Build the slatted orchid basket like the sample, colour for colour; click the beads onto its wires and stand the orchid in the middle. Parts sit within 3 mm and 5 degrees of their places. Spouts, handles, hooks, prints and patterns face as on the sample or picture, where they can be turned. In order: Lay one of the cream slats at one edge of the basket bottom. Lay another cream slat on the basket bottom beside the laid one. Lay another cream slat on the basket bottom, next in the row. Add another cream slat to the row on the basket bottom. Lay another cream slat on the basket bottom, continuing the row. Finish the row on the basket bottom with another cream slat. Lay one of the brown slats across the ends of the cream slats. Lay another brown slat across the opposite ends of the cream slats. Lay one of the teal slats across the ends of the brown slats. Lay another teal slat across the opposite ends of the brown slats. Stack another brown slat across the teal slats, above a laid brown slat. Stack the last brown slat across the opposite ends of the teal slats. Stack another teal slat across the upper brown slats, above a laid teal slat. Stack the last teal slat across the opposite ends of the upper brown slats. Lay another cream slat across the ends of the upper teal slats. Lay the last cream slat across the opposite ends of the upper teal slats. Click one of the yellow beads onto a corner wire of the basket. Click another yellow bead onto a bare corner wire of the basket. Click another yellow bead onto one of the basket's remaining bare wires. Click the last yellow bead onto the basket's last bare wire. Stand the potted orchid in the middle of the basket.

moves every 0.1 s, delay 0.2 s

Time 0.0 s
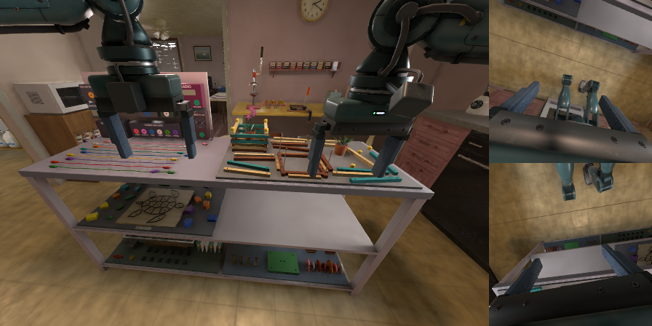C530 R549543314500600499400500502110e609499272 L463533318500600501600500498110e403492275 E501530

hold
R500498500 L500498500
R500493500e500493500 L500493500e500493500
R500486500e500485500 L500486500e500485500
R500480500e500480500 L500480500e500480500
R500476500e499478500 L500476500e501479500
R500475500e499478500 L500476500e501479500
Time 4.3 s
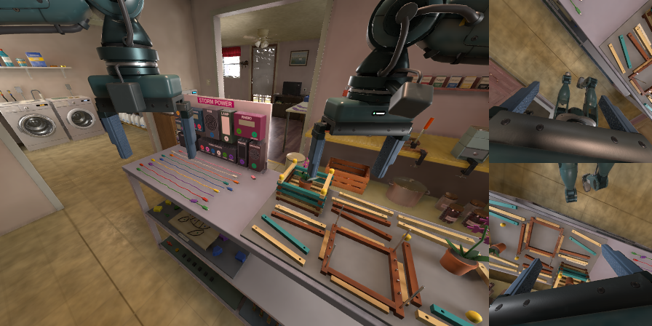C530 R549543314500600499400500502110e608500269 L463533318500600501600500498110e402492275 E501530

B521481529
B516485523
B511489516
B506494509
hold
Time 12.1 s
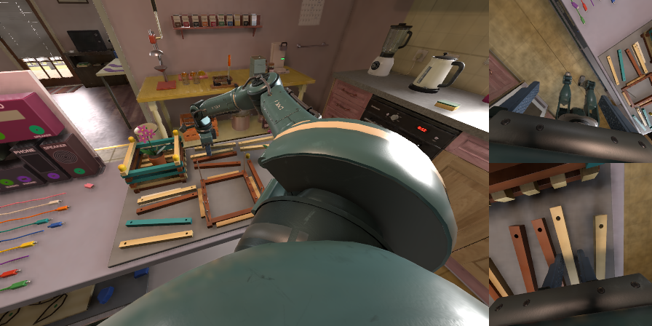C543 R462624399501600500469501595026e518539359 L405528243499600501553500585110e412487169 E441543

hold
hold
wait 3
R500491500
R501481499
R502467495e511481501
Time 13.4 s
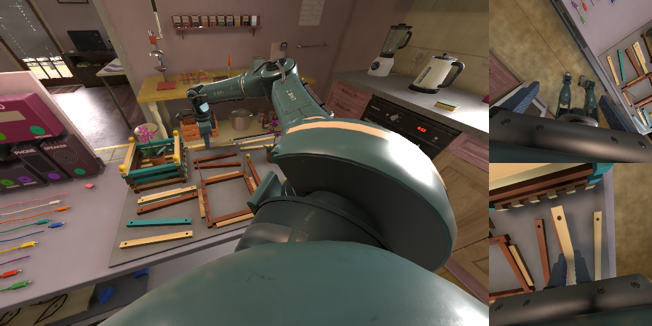C543 R464607394501600500469500595015e527531359 L405529243499600501553500585110e412488169 E441543

R520476456500501500500
R520477454
R520480456
R518484460
R512497472
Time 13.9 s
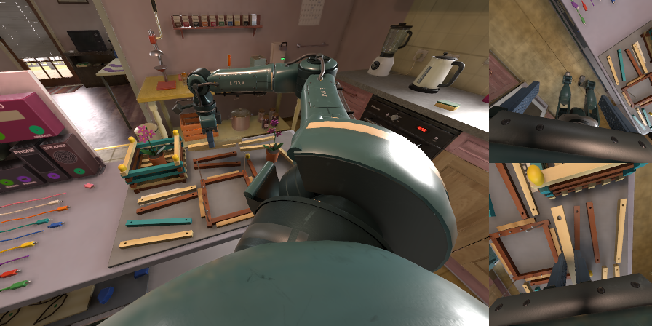C543 R472592374501600500471500596015e547530357 L405528243499600501553500585110e412487169 E441543

R506509486
R502510495
hold
R500501500
hold
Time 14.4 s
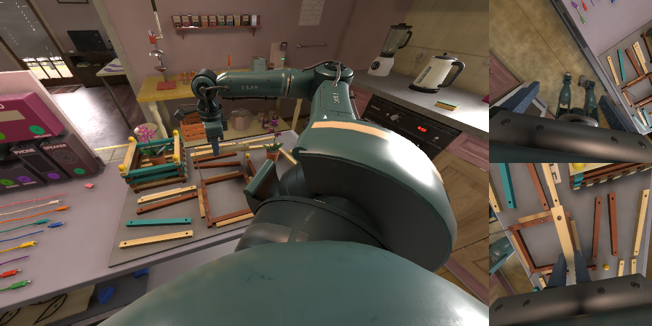C543 R479590359501600499471501596015e553533355 L405528243499600501553500585110e412487169 E441543

R500501500
R500504500
R500506500
R500507500
R500508500
R500508500
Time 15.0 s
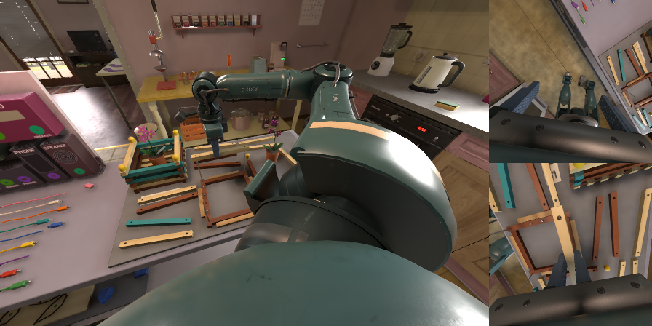C543 R479591359501600499471501596015e553533355 L405528243499600501553500585110e412487169 E441543

R500506500
R500503500
hold
hold
R500506500
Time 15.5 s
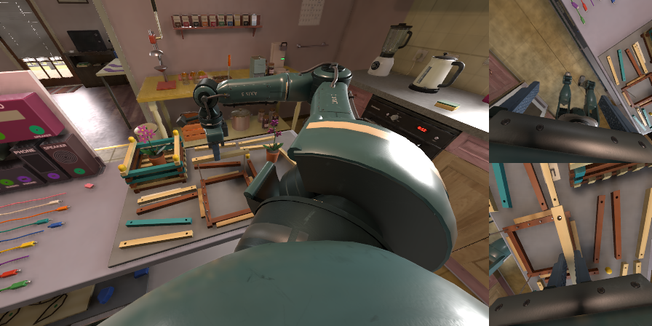C543 R479595359501600499471501596015e553534355 L405528243499600501553500585110e412487169 E441543

R500514500
R500523500
R500530500
R500534500
R500533500
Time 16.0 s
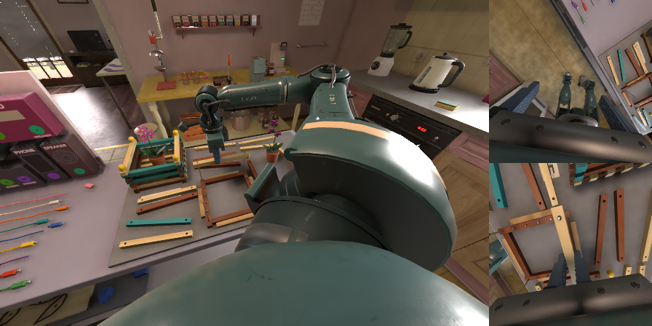C543 R479601359501600499471501596015e553535355 L405528243499600501553500585110e412487169 E441543

R500529501
R500525500
R500519500
R500512500
R500505500
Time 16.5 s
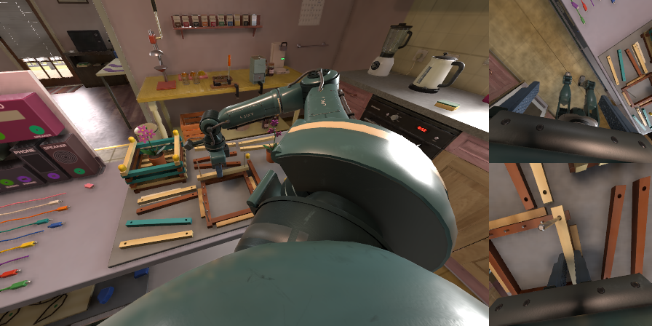C543 R479617359501600499471501596015e549537356 L405528243499600501553500585110e412487169 E441543

R500501500
hold
hold
R500500500500500500510
hold
hold
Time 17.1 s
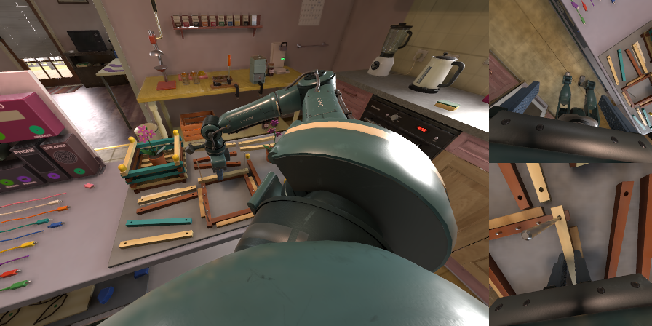C543 R479621359501600499471501596015e548537357 L405528243499600501553500585110e412487169 E441543

hold
R500496500
R500489501
R498481508500501500511
R494477520
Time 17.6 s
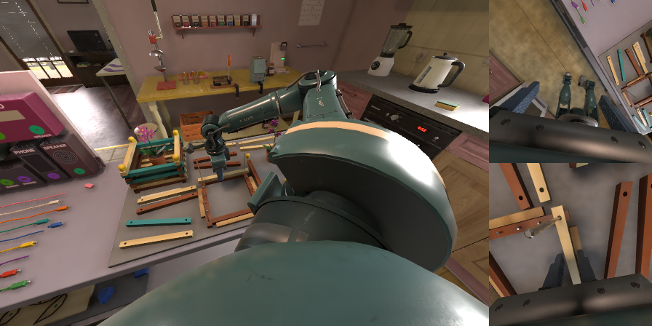C543 R479619359501600499471501596025e549537357 L405528243499600501553500585110e412487169 E441543

R490481532500501500500
R487491542500502500500
R485499548500503500500
R485502549
R485501550501502500500e468497504
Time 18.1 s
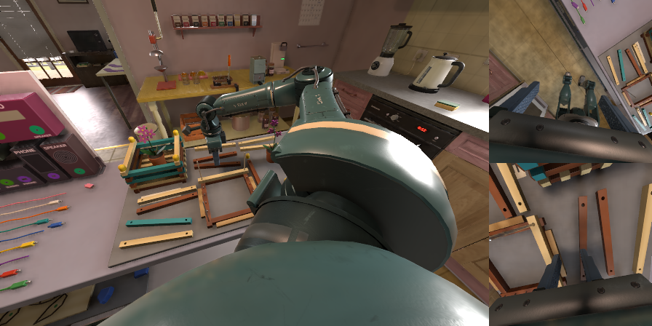C543 R475611375501600499474501597036e545535357 L405528243499600501553500585110e412487169 E441543

R486501550501503500500e465499503
R486501548e460502502
R487502546500502500500
R489502538
R492501527501501500500
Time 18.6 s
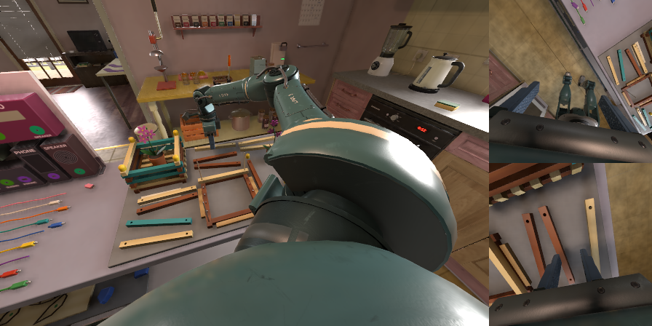C543 R468612399501600499477501597036e527535359 L405528243499600501553500585110e412487169 E441543

R495501516
hold
hold
hold
R500500501
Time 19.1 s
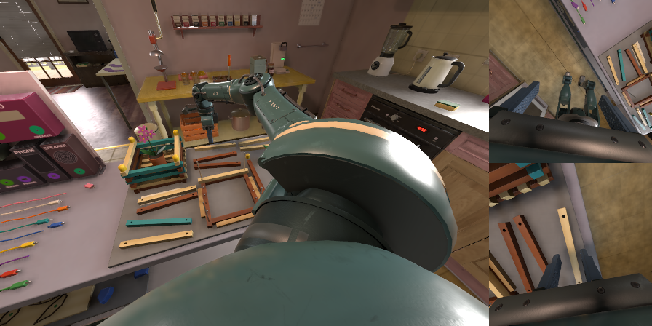C543 R464612412501600500479501598036e512539358 L405528243499600501553500585110e412487169 E441543

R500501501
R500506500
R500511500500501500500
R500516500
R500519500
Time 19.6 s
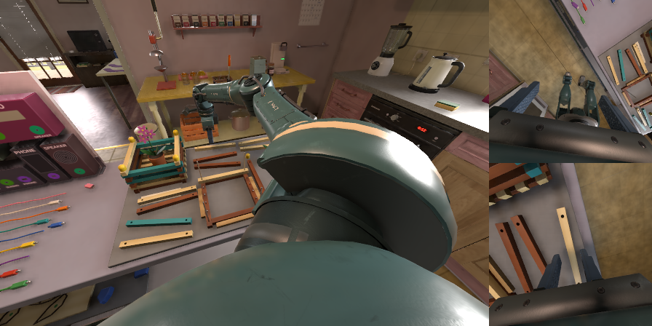C543 R464613412501600500479500598036e512540358 L405528243499600501553500585110e412487169 E441543

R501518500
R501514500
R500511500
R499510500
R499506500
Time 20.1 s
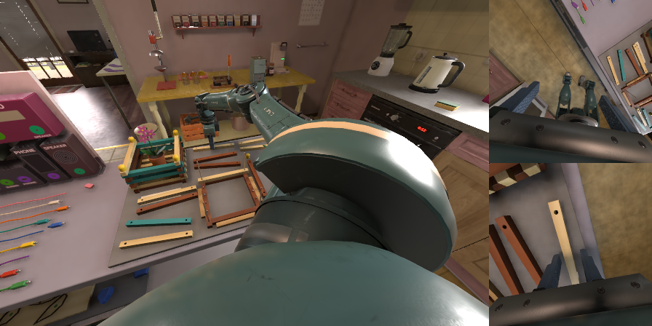C543 R465622412502600500480500598036e510545357 L405528243499600501553500585110e412487169 E441543

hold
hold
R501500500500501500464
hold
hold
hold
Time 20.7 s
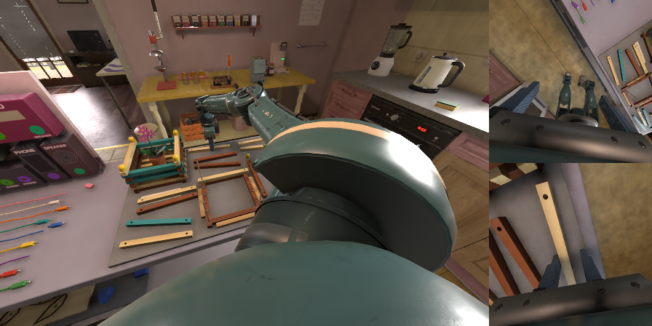C543 R464624412501600500481500598031e509546357 L405528243499600501553500585110e412487169 E441543

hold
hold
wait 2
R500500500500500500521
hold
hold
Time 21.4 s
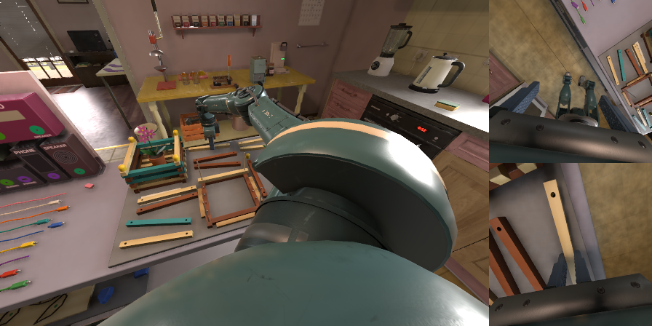C543 R464624412501600500481500598015e509546357 L405528243499600501553500585110e412487169 E441543

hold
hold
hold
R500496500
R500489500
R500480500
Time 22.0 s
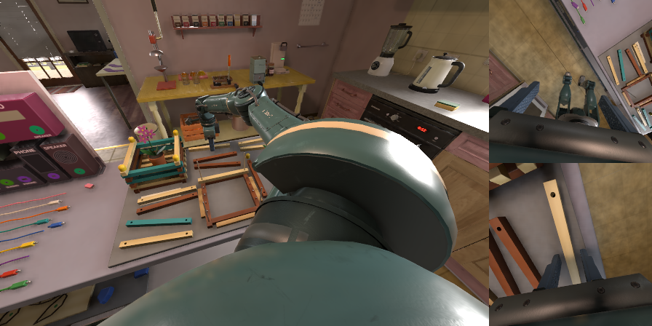C543 R464624412501600500481500598036e509546357 L405528243499600501553500585110e412487169 E441543

R499471499
R500471500
R500477500
R500486500
R500494500
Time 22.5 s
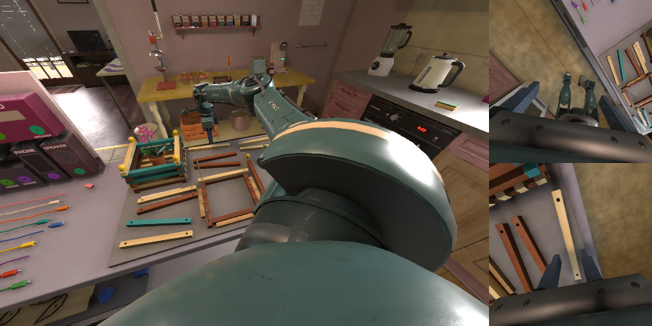C543 R464612412501600500481500598036e512540358 L405528243499600501553500585110e412487169 E441543

hold
hold
R496507499
R491514498
R486519497
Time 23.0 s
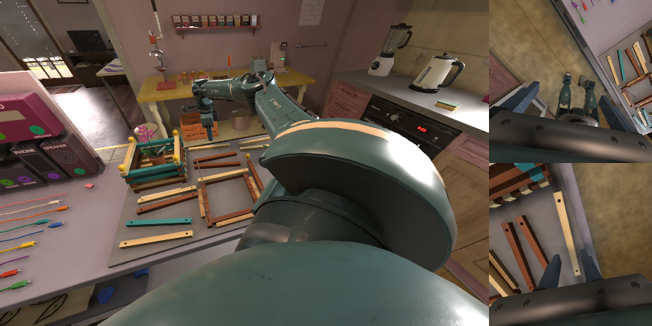C543 R464610412501600500481500598036e513538358 L405528243499600501553500585110e412487169 E441543

R485522497
R489521498
R493518499
R497515500
R499512500
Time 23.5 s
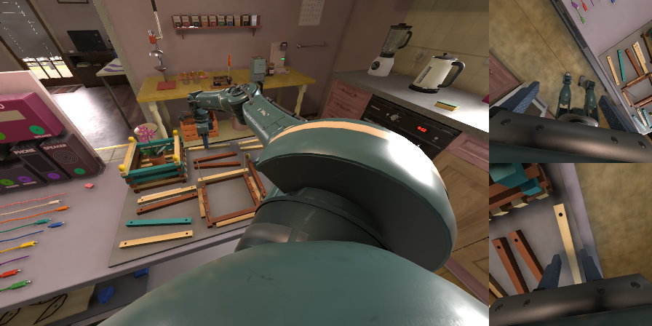C543 R458619411502600500481501598036e505545356 L405528243499600501553500585110e412487169 E441543

R500507500
hold
hold
R500500500500500500464
hold
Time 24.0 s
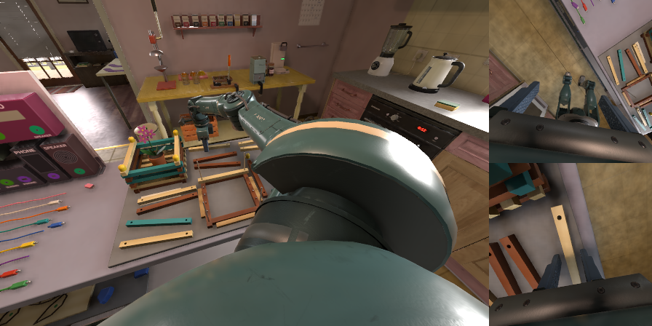C543 R457624411501600500481500598036e502548355 L405528243499600501553500585110e412487169 E441543

hold
hold
hold
hold
hold
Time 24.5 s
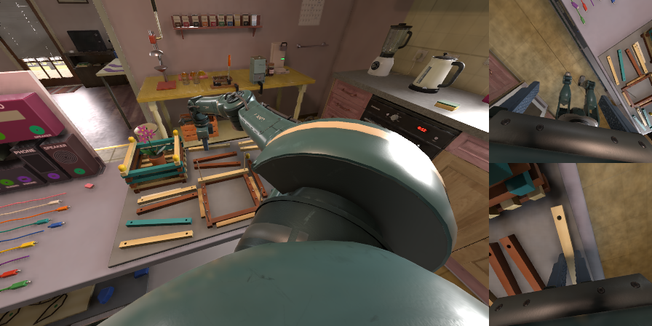C543 R457624411501600500481500598015e502548355 L405528243499600501553500585110e412487169 E441543

hold
R500492500
R500482500
R501468499
R502459496
R506459486e530468507
R511464474500499500500
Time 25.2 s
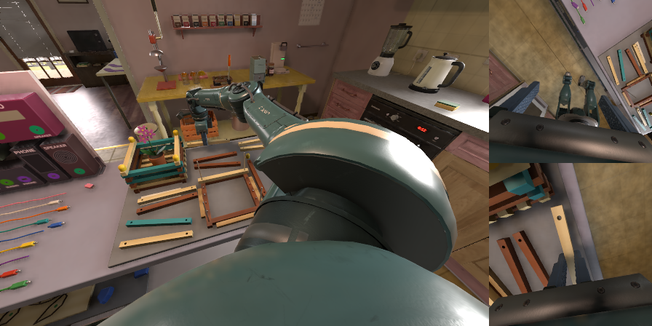C543 R458614411501600500481500598015e505543356 L405528243499600501553500585110e412487169 E441543

R516472462500498500500
R519481456499497500500
R520485454
R520486453499498500500
R520485453499497500500
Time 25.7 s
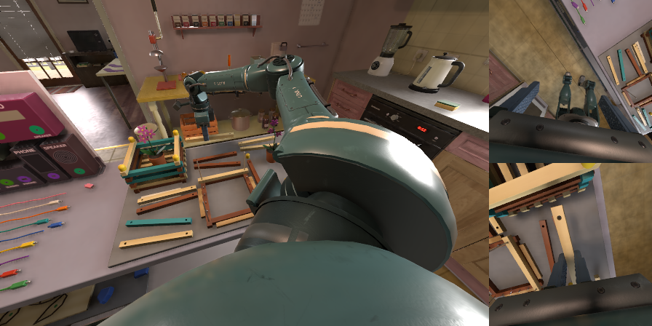C543 R464600396501600501478500598015e527530359 L405528243499600501553500585110e411487169 E441543

R520485453499497499500
R520485453500498499500
R519487454500498499500
R519493454499498500500
R518502456499498500500
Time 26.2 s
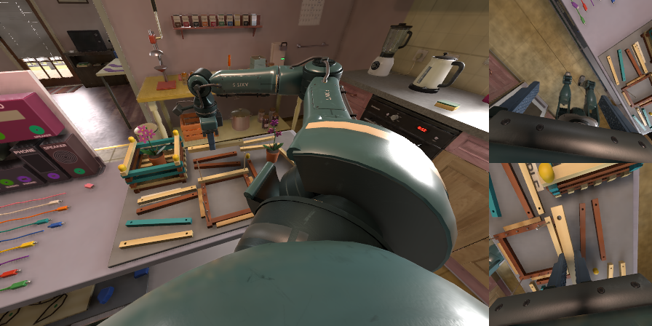C543 R475591367501600501473500596015e548531356 L405528243499600501553500585110e412487169 E441543

R513522471
R506541486499499499500
R501549496
R500547499
R500535500
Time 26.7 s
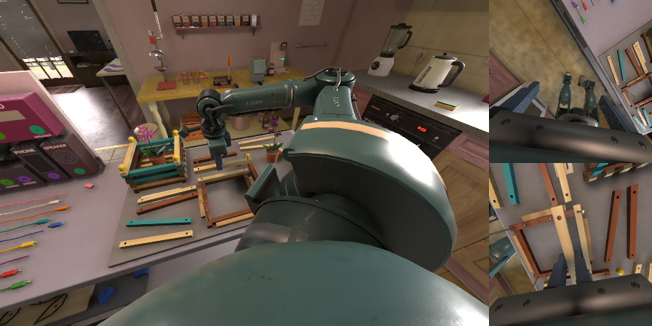C543 R482598351501600500471501596015e556536354 L405528243499600501553500585110e412487169 E441543

R500523500
R500512500
hold
hold
hold
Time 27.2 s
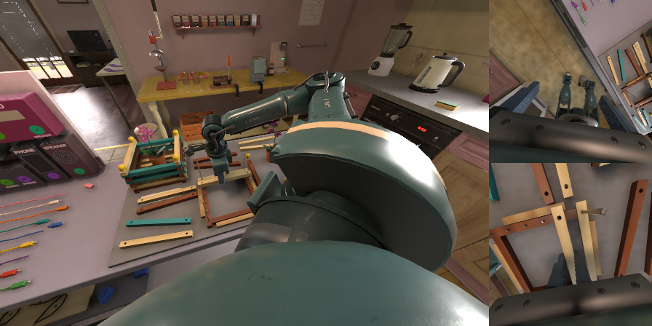C543 R482616351501600500471501596015e553538355 L405528243499600501553500585110e412487169 E441543

hold
R500503501
R500507501
R500509500
R499508500
hold
R500501500
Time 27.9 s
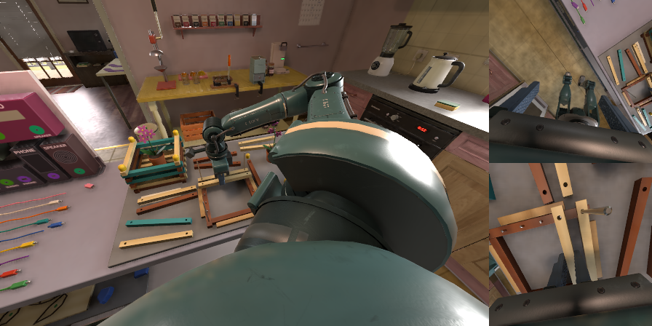C543 R482618351501600500470501596015e552538356 L405528243499600501553500585110e412487169 E441543

hold
hold
R500503500
R500505500
hold
R500501500
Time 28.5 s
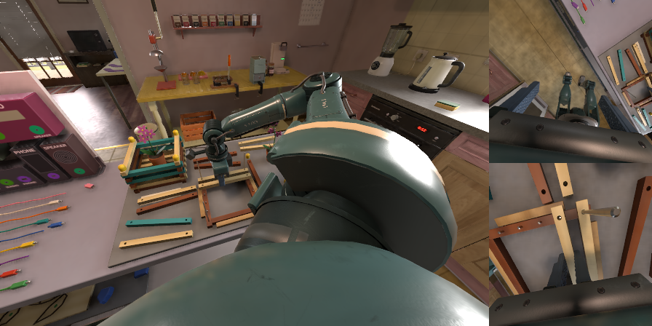C543 R482619351501600500471501596015e551538356 L405528243499600501553500585110e412487169 E441543

hold
hold
R500501500500500500510
hold
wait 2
R500495500
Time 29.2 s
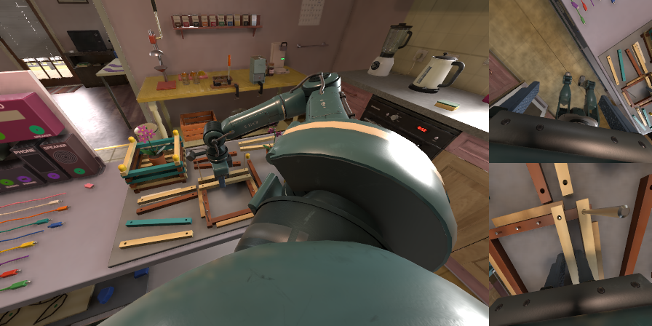C543 R482621351501600500471501596021e551538356 L405528243499600501553500585110e412487169 E441543

R500487501
R504480509500500500511
R510477521
R516481533
R520492541
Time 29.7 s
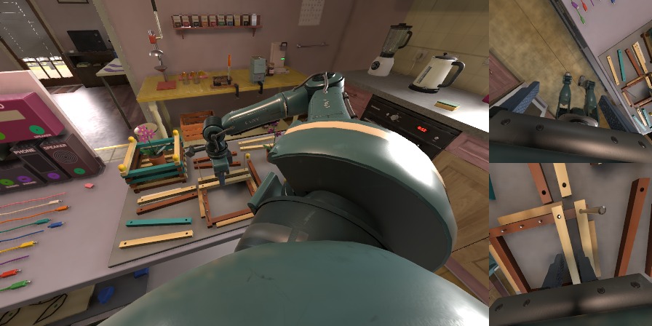C543 R483616353501600500471501596031e554538355 L405528243499600501553500585110e412487169 E441543

R522499547
R522502548
R522501548
R522501547501499500500
R523501548
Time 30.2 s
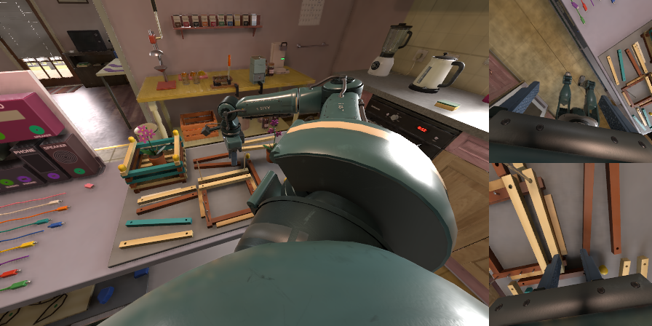C543 R493611375501600499471501596036e562540352 L405528243499600501553500585110e412487169 E441543

R522501548
R522501548
R522501548e484494507 Le500500500
R522501547
R521500546
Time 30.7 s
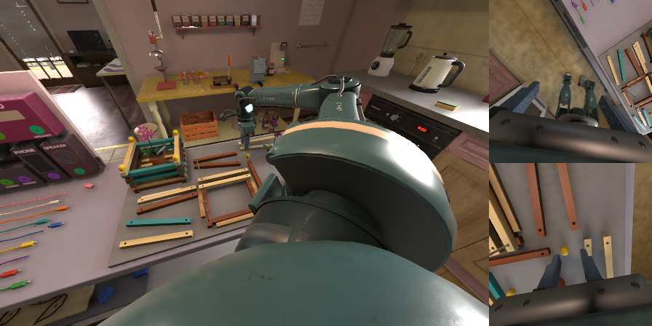C543 R506612401501600499470501595036e560539353 L405528243499600501553500585110e412487169 E441543

R518502538500499500500
R512500527
R507500515
R503500506
hold
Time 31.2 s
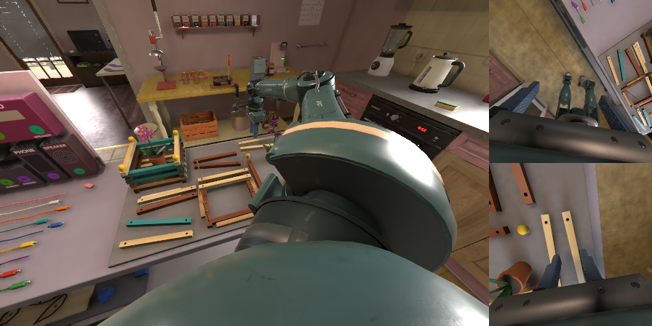C543 R515612421501600499469501595036e547538357 L405528243499600501553500585110e412487169 E441543

hold
hold
R500506500
R500512500
R500517500500501500500
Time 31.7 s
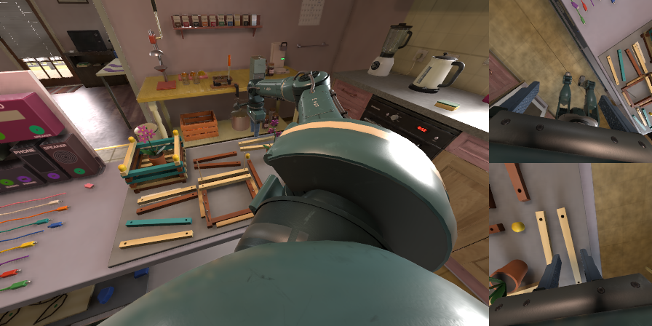C543 R517612424501600500469501595036e545538357 L405528243499600501553500585110e412487169 E441543

R501519500
R500517500
R500514500
R500512500
R500510500
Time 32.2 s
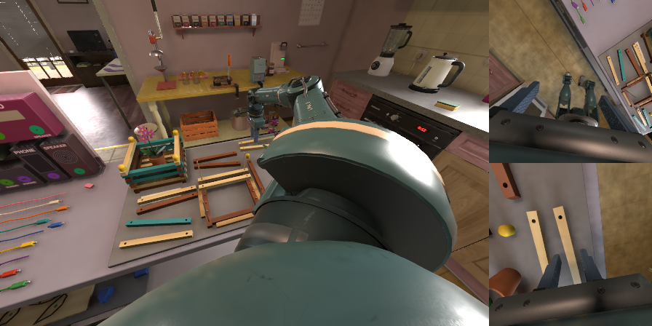C543 R517621424501600499470501595036e543541358 L405528243499600501553500585110e412487169 E441543

hold
hold
R500500500
R500500500500500500464
hold
hold
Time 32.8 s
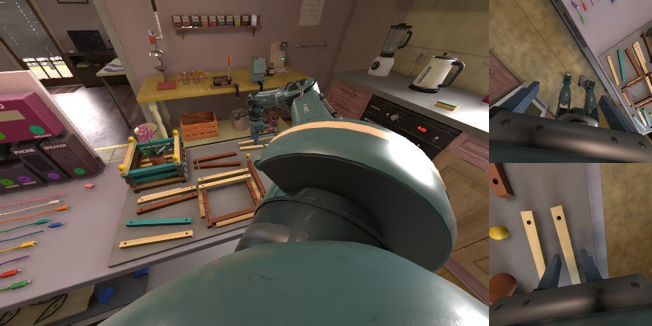C543 R517624424501600500470501595036e541543358 L405528243499600501553500585110e412487169 E441543

hold
hold
hold
hold
hold
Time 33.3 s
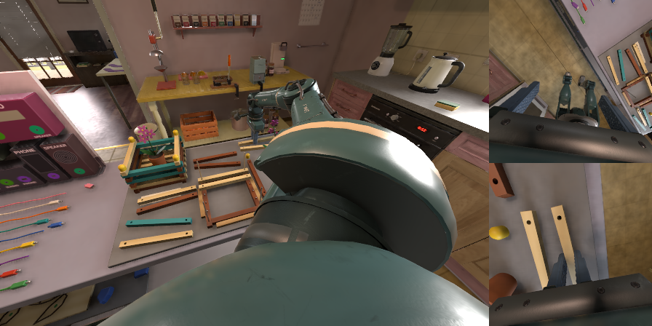C543 R517624424501600500470501595015e541543358 L405528243499600501553500585110e412487169 E441543

R500492500
R499482499
R497470496
R492462492
R483461485
R475465478
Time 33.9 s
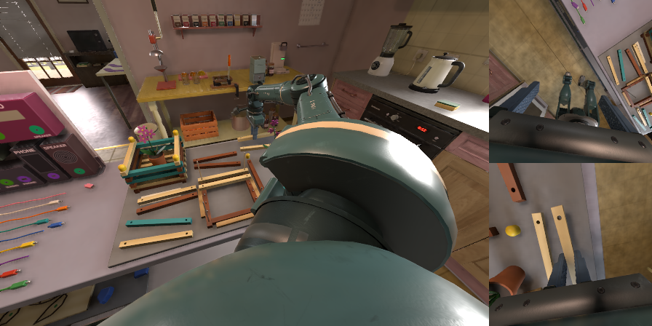C543 R516615423501600500470500595015e545540358 L405528243499600501553500585110e412487169 E441543

R468474472
R464483468e502494499
R463488466e499494500
R463490465e496495501
R466490462e496495501
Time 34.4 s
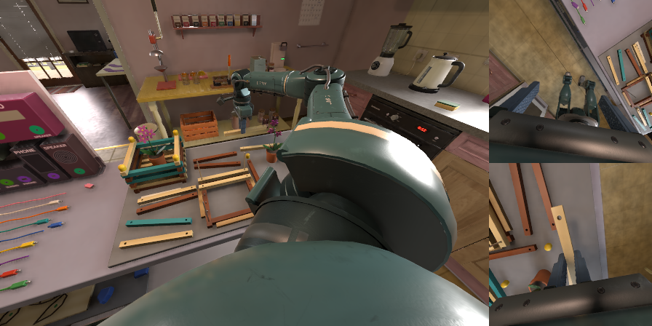C543 R499600409501600500470500595015e551535356 L405528243499600501553500585110e412487169 E441543

R471490459
R477489455
R484489453
R491489451500501500500
R497490450
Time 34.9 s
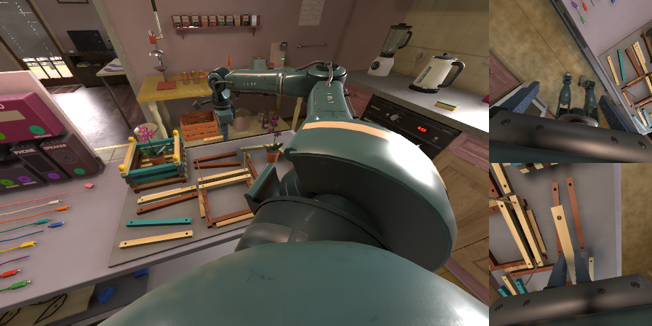C543 R483595387501600500470500595015e551533356 L405528243499600501553500585110e412487169 E441543

R501491449
R504493449
R505500450
R505511453
R504526460
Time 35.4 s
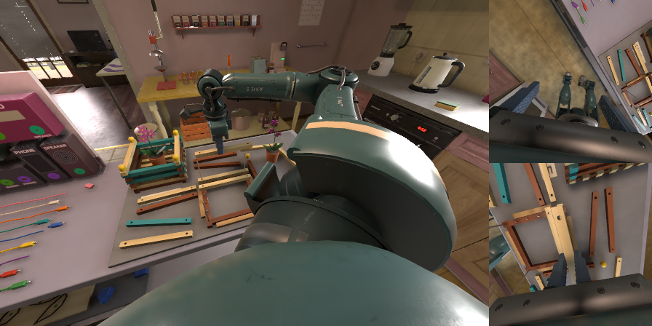C543 R482590359501600501471499596015e556535354 L405528243499600501553500585110e412487169 E441543

R503538472
R502545484
R501544493
R500533498
R500522500
